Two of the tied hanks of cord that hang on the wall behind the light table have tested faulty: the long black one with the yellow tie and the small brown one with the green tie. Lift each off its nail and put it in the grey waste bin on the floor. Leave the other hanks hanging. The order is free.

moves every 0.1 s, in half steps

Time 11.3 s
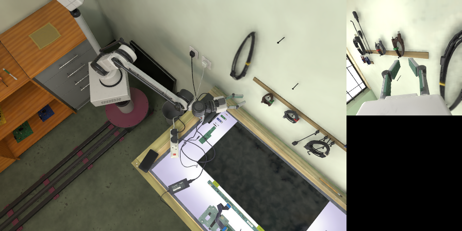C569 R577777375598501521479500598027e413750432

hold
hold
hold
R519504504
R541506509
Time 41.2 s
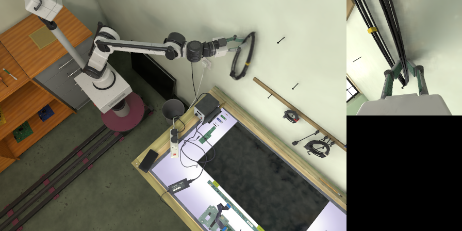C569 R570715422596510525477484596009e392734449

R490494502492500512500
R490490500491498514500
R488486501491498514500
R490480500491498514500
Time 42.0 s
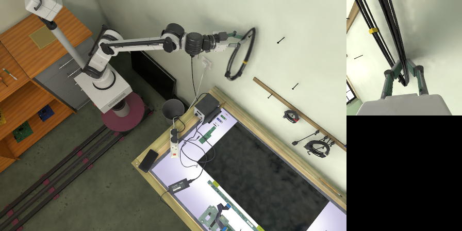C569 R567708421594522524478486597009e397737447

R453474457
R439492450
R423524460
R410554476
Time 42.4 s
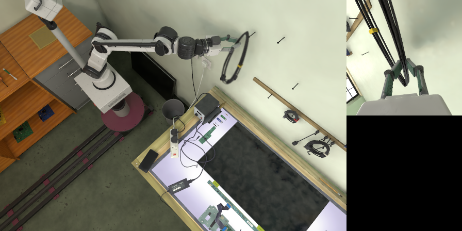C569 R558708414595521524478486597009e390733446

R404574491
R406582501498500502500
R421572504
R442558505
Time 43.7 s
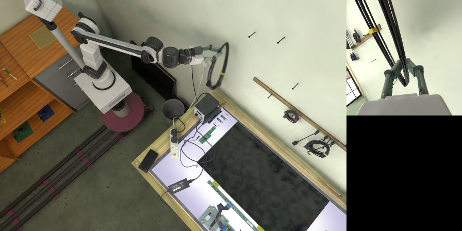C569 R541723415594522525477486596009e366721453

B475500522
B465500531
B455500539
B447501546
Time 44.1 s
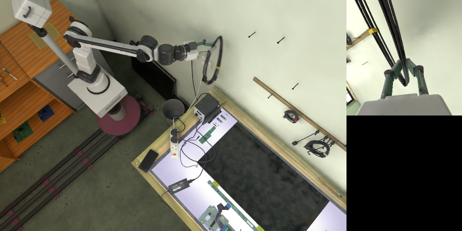C569 R533723425591522534468486594009e357721447

B441504552
B436507557
B433509559
B431513560
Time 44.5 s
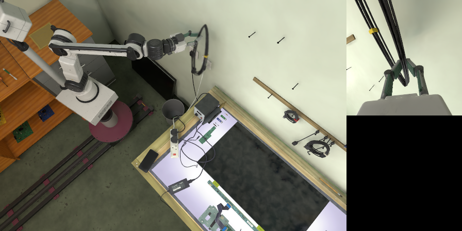C569 R514723442585522549453486587009e339721435

B432516560
B435518559
B441519555
B447520550
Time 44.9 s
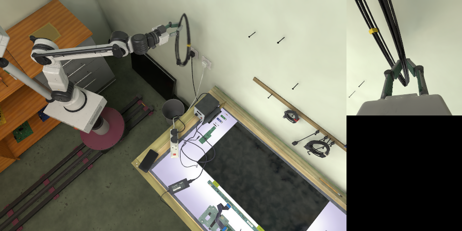C569 R489723460575522562439486578009e318721422

B454520545
B462518538
B471514529
B480510520
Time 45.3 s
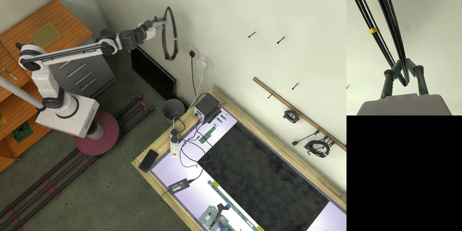C569 R473723469569522569432486572009e303721414

B490506511
hold
hold
hold
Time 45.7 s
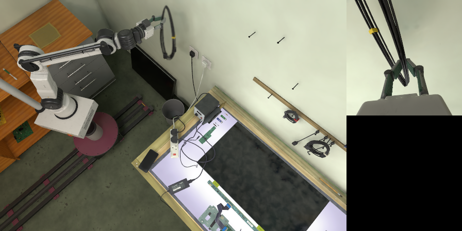C569 R470723471567522571431486571009e301721413

hold
hold
hold
R498520500
R498544498498502502500
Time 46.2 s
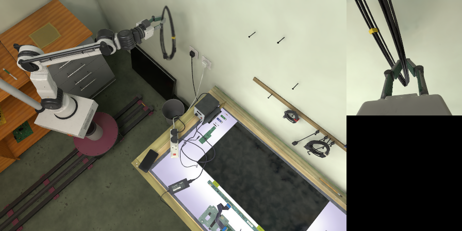C569 R470724471567522571431486571009e301721413

R498580498497504503500
R496608499495506505500
R496630499494506508500
R493644497494506508500
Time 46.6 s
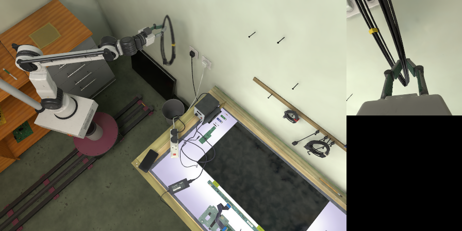C569 R469740471569525568433485573009e299721413

R493650497494506508500
R493652497494508508500
R493652497492508508500
R493652497492508510500
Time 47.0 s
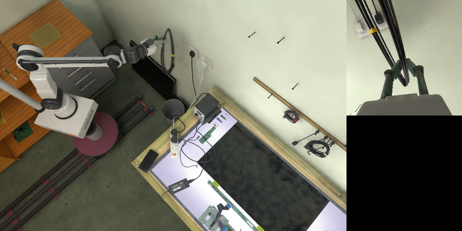C569 R468764471570529565436485576009e300721413

R493652497492506510500
R493654497492506510500
R493654497492506508500
R493654497492508508500
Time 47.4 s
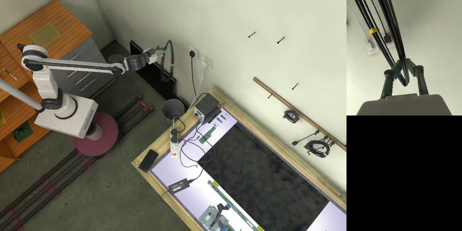C569 R467788470571534561440485578009e305723415

R493652497494508508500
R493652497494508508500
R493652497494508510500
R493652497492506510500
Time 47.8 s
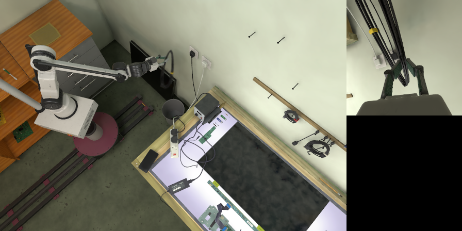C569 R466812470572539557444485581009e313726417

R494652499492506510500
R496652499492506508500
R498652500494506508500
R500654500494506508500
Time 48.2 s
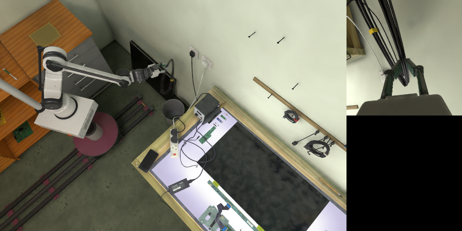C569 R466836470573543554447485584009e324733419

R502652502494506508500
R503652503494506508500
R505652505494506508500
R508652506
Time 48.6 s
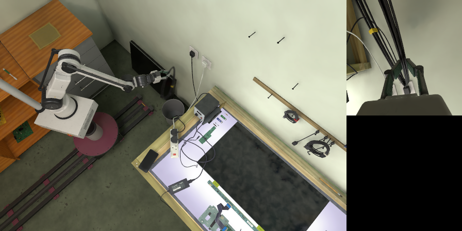C569 R467859470573547550450486586009e338743423

R510652508495504507500
R512652509495504505500
R514652509495504505500
R517652511495504505500
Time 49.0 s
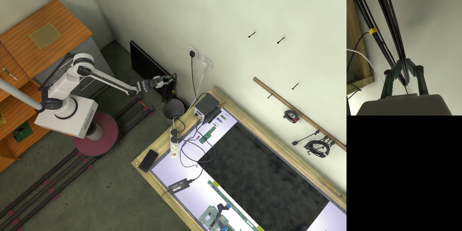C569 R469883472573549548452486587009e351758427

R519652510
R519650512497502505500
R519650512497502505500
R520650514497502505500
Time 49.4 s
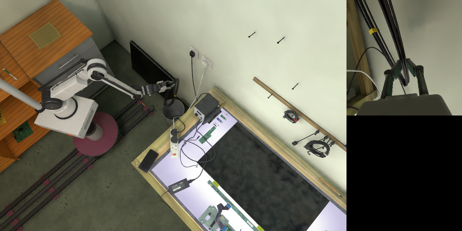C569 R472907474573551546454486588009e363777430

R520650514497502505500
R522650514497504505500
R521646512
R519638512497502503500
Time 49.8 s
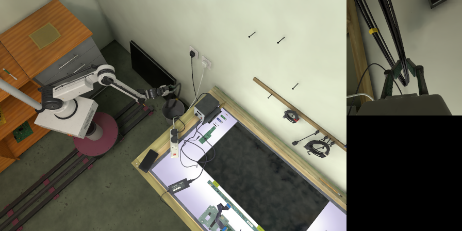C569 R476930476572552545455486588009e370798434

R514614509497502503500
R512588508497502503500
R507554505
hold
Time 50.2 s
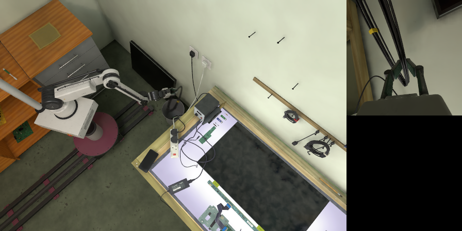C569 R477943477572554544456487589009e373813435

R500510500
hold
hold
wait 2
R500504500
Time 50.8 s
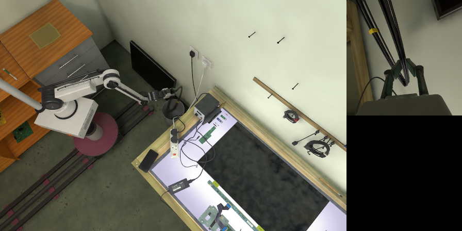C569 R477944477572554543456487589009e373814435

R500512500e498512500
R500524500e500524498
R500538500e498536500
R500550500e500548500
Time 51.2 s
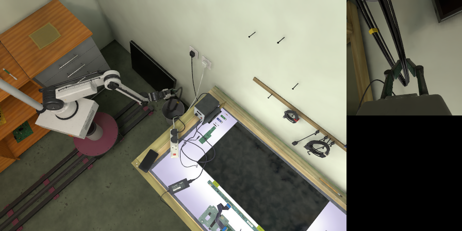C569 R477948477572554543456487589009e373817435

R500550500e502550500
R500556500e500554500
R500548498e500548498
R500550498e500550500
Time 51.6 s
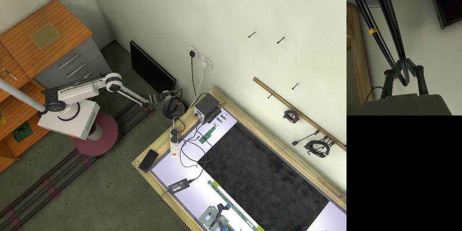C569 R477957477572554543456487589009e373826435

R500554498498500502500e500554500
R500558500e500558500
R500564500e500562500
R500564500e500564500
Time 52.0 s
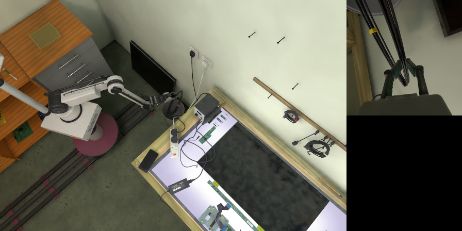C569 R477966477572555543456487589009e373834435

R500564500e500566500
R500562500e500564500
R500562500e500564500
R500562500e500564500
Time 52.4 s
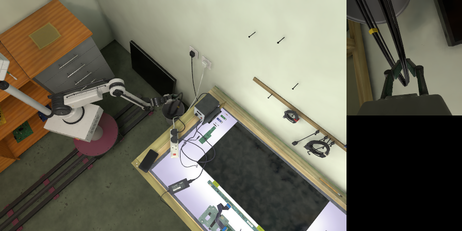C569 R477976477572555543456487589009e373844435

R500562500e500564500
R500564500e500564500
R498562500e500564500
R498564500e500564500
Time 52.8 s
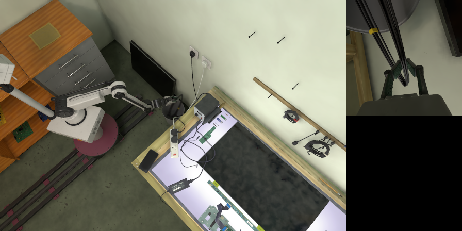C569 R477986477572555543456487589009e373854435

R498564500e500566500
R500566500e500566500
R500564500e500564500
R500562500e500564500
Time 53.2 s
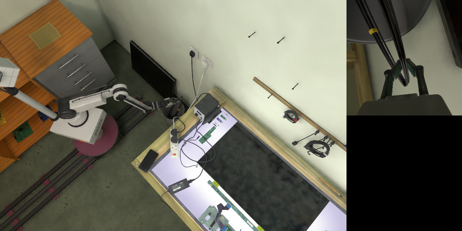C569 R477996477572555543456487589009e373864435

R500556498e500558500
R500550498e500550498
R500538498
R500526500e498526500
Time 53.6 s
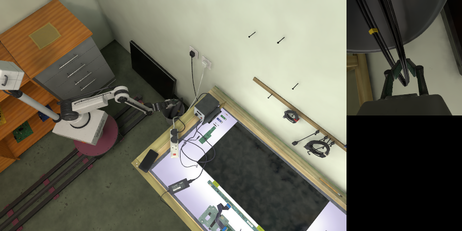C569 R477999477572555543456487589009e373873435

hold
hold
hold
hold
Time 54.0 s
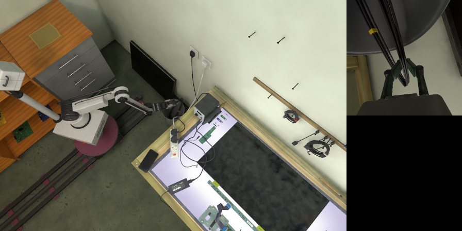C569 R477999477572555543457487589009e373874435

R500502500500500500527
hold
hold
hold
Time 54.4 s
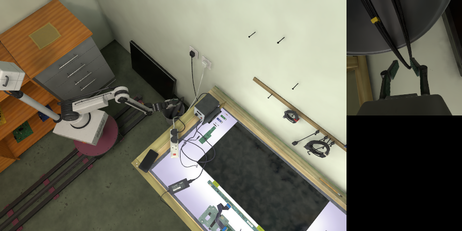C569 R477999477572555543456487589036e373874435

hold
hold
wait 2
R490488494
R478474486
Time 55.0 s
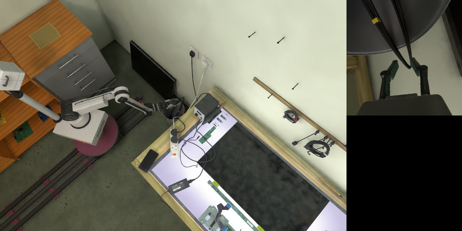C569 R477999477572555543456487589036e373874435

R466454479
R459436474
R457414473
R459392474
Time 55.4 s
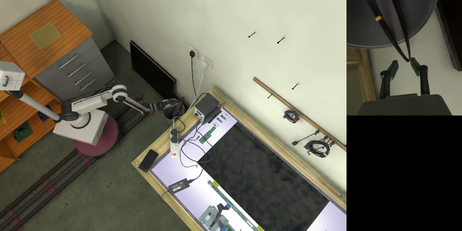C569 R472996473572555543457487589036e371864434

R464378477
R464372479
R467374481
R469382482
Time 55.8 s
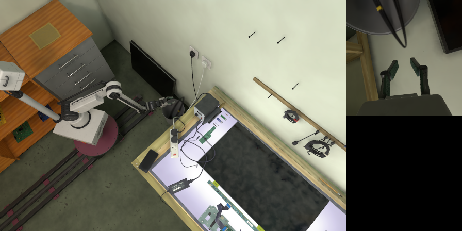C569 R466977470572555543457487589036e366844431

R476402485
R483426489
R490454492
hold
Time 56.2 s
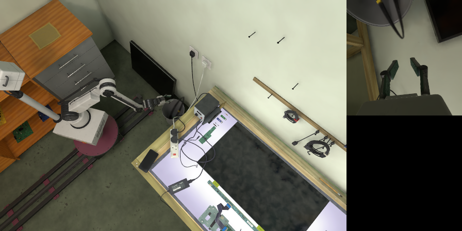C569 R463963468572555543457487589036e360832429

hold
hold
hold
hold
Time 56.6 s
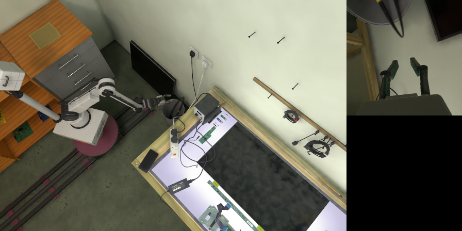C569 R462962468572555543457487589036e359831429

hold
hold
hold
hold
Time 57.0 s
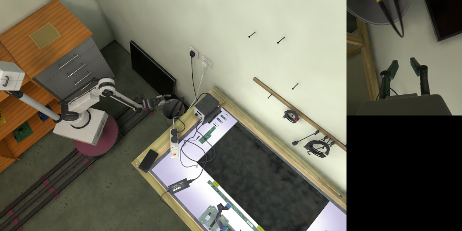C569 R462962468572555543457487589036e359831429

hold
hold
hold
hold
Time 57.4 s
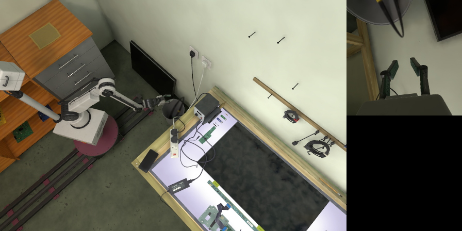C569 R462962468572555543457487589036e359831429

done
